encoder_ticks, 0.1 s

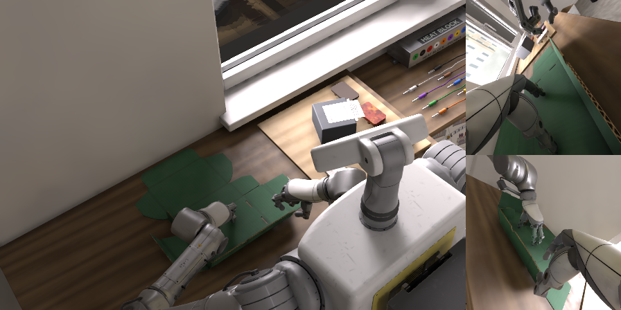R joints -6 30 -40 132 1 -57 23, 449 -128 864, 24 13 -96, 84 47 27, 16, tips 16 28 122, 18 74 123, 7 47 80, -11 44 72. L joints 39 38 -71 103 40 -37 -12, 576 33 797, 30 -2 -96, -13 99 -7, 101, tips 9 8 134, 26 -105 137, 7 -113 135, -11 -44 71. Torso joints 798. Base. Camera -393 584 2383, 55 -36 -75, -62 -78 -8
1982,2394,1597,3553,2055,1401,2311,16,16,28,122,18,74,123,7,47,80,-11,44,72,2493,2481,1246,3218,2508,1626,1913,101,9,8,134,26,-105,137,7,-113,135,-11,-44,71,798,0,0,2048

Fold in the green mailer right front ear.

1983,2393,1597,3553,2056,1400,2311,16,15,28,122,17,74,124,7,47,80,-11,43,71,2492,2477,1244,3211,2508,1629,1910,98,9,8,134,26,-100,138,7,-113,135,-11,-43,70,798,0,0,2048
